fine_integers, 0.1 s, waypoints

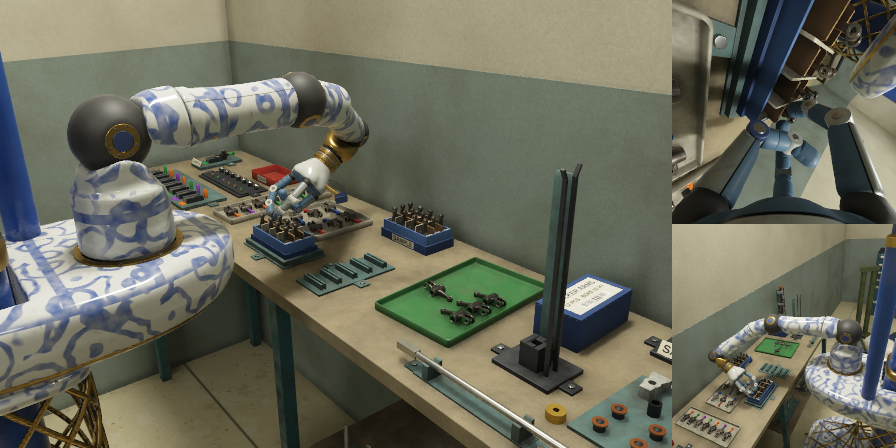R 440 224 62, -80 5 -60, -60 7 80, 22, tips 0 27 98, 13 6 144, -15 7 145. Base. Camera -178 -898 539, 53 77 -37, 81 -58 -4
44023,22430,6246,15906,-17509,-8447,2231,0,2708,9835,1270,621,14389,-1478,674,14456,0,0,0

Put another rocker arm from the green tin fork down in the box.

44302,22477,6646,15906,-17508,-8447,2280,0,2726,9834,1351,630,14402,-1369,614,14452,13,56,4
